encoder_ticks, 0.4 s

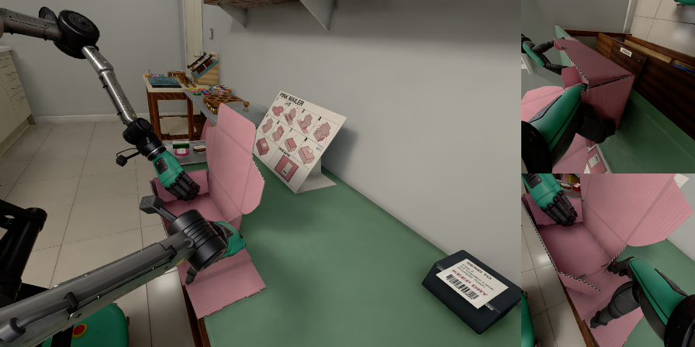R joints 45 58 -67 92 90 -36 -14, 471 -187 39, -14 23 -96, 80 60 3, 96, tips 15 -12 123, 21 102 125, 4 106 126, -12 107 121, -28 105 102. L joints 88 41 -129 102 9 -20 11, 490 109 27, 70 13 -70, 8 96 26, 34, tips 12 -28 122, 21 -75 125, 2 -78 125, -13 -73 121, -27 -77 109. Torso joints 318. Base. Camera 375 -544 457, 43 76 -49, 89 -44 9
2554,2705,1286,3097,3071,1642,1885,96,15,-12,123,21,102,125,4,106,126,-12,107,121,-28,105,102,3047,2520,577,3213,2147,1826,2169,34,12,-28,122,21,-75,125,2,-78,125,-13,-73,121,-27,-77,109,318,0,0,2048

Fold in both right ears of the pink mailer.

2531,2670,1275,3168,2823,1728,2218,96,16,-12,123,22,108,123,4,106,126,-12,108,121,-28,105,102,3040,2516,577,3204,2145,1827,2169,19,15,-48,116,21,-64,124,3,-69,123,-13,-73,121,-27,-77,109,318,0,0,2048
